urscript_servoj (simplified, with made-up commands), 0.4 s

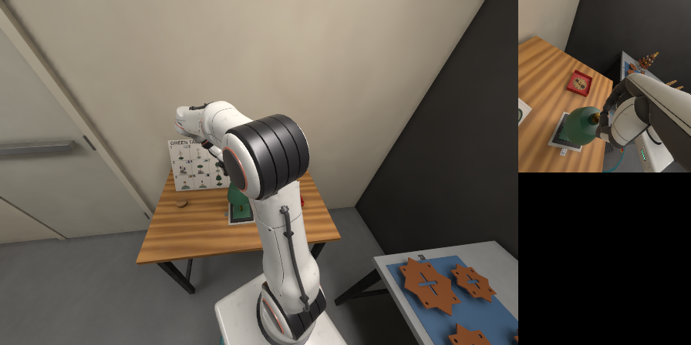R joints -6 14 97 -66 115 94, 522 -65 278, -1 2 -100, -53 -85 -1, 1, tips 25 51 154, 26 82 156, 9 64 89, -15 61 79, -31 59 72. Torso joints 485. Camera 14 116 797, 64 -36 -68, -49 -87 0
servoj([-0.1062, 0.2372, 1.6957, -1.1447, 2.0092, 1.6410])
rq_move(254)
set_thumb([0.025, 0.051, 0.154])
set_index([0.026, 0.082, 0.156])
set_middle([0.009, 0.064, 0.089])
set_ring([-0.015, 0.061, 0.079])
set_little([-0.031, 0.059, 0.072])
set_torso([0.485])

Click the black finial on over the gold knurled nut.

servoj([-0.1075, 0.2475, 1.7101, -1.1286, 1.9801, 1.6687])
rq_move(255)
set_thumb([0.025, 0.060, 0.149])
set_index([0.028, 0.072, 0.151])
set_ring([-0.015, 0.060, 0.079])
set_little([-0.030, 0.059, 0.072])
